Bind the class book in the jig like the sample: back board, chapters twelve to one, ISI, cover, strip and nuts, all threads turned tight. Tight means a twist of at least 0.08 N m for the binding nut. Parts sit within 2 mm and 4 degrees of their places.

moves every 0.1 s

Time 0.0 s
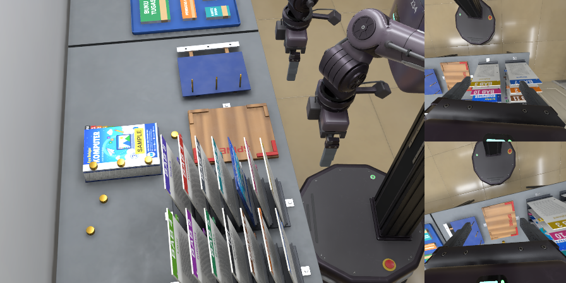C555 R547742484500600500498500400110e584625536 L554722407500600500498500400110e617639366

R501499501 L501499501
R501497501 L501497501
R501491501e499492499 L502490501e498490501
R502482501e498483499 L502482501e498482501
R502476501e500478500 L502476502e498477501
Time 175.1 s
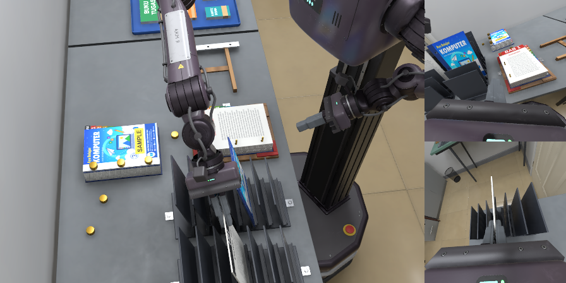C555 R505757376528574439404526488003e475690492 L553772454414551492512535593000e668704421

R496484501
R496483501
R497487501
hold
R500498502
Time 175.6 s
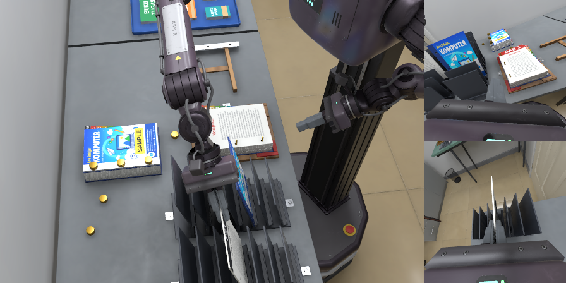C555 R504752376528574439404526488003e474687492 L553772454414551492512535593000e668704421

hold
hold
R504492503
R507484507
R502477520
R495476535
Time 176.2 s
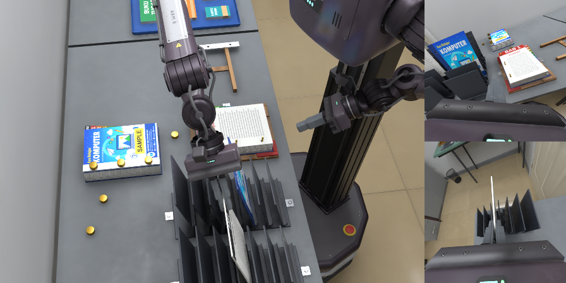C555 R505745382527574439404526489003e472685496 L553772453414550492512535593000e668704421

R492484547
R493494554e484495549
R493499556
R494500554
R494500554
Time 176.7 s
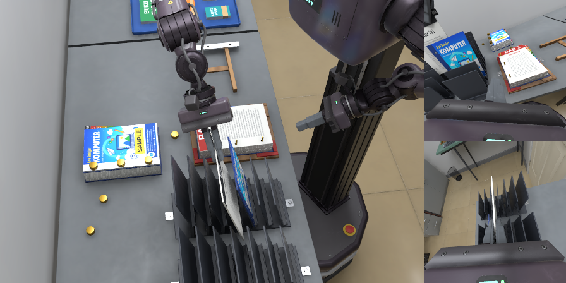C555 R501742411527574439404526489003e464682523 L553772454414551492512535593000e668704421

R494500554
R494500555
R494500555
R494500554
R494500554
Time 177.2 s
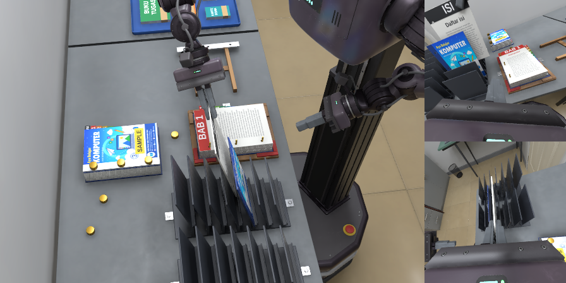C555 R497742441527574438404526489003e468680554 L553772454414551492512535593000e668704421

R494500554
R494500554
R493501554500499499500
R493502550501499496500
R493506534502500490500
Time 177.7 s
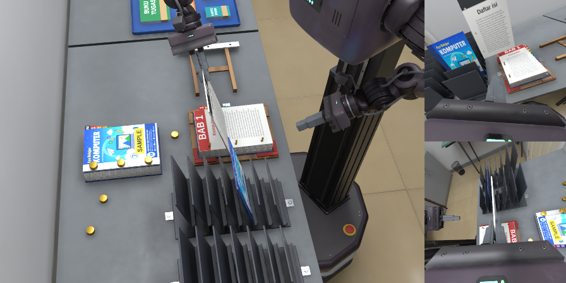C555 R493742469531573439405531488003e486673581 L553772454414551492512536593000e668704421

R492511517503501485500
R492513507504501482500
R492512504504501482500
R493511504504501482500
R494511505504501482500
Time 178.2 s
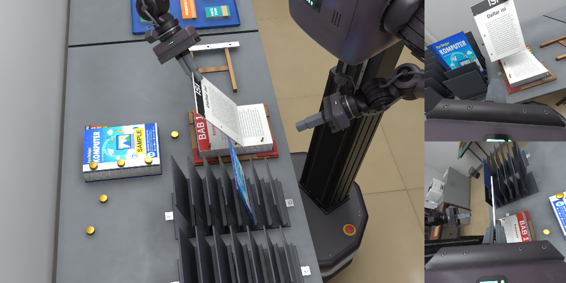C555 R488749473554562443421561493003e483675578 L553772454414551492512535593000e668704421

R495512506504501483500
R495513506504501483500e488507483
R497517506504501482500
R500521506504501482500
R504526507504501482500
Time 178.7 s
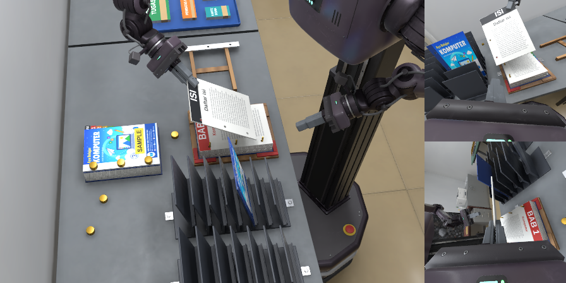C555 R486759477572544446447585500003e476681568 L553772454414551492512535593000e668704421

R506528508504501483500
R507530509504501483500
R507531508504501482500
R507532508503501482500
R507532508504501482500
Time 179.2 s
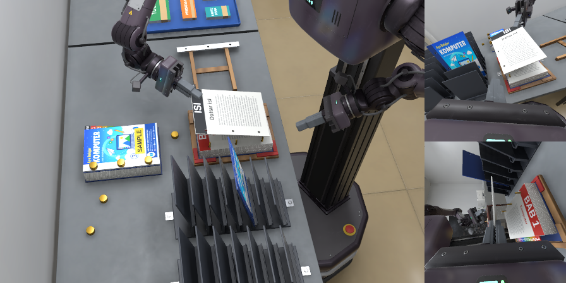C555 R489777482582521447479598506003e472694552 L553772454414551492512535593000e668704421

R507532508504501483500
R506530507503501485500
R504525505502501490500
R502519502501500496500
R501510501
